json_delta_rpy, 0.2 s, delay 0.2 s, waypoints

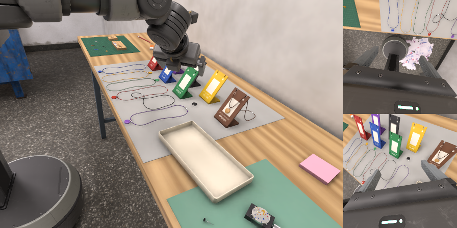R 695 -362 1044, 43 56 -71, 79 -62 0, 110. L 457 3 1152, 0 0 -100, 0 -100 0, 110. Camera 446 -924 1301, 31 76 -57, 94 -33 7

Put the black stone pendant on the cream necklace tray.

{"right": {"position": {"x": 14.0, "y": 8.0, "z": -16.1}, "rotation": {"roll": 0.1, "pitch": 0.1, "yaw": -0.1}, "grip": 0.64}, "left": {"position": {"x": -0.3, "y": 0.2, "z": 0.2}}}
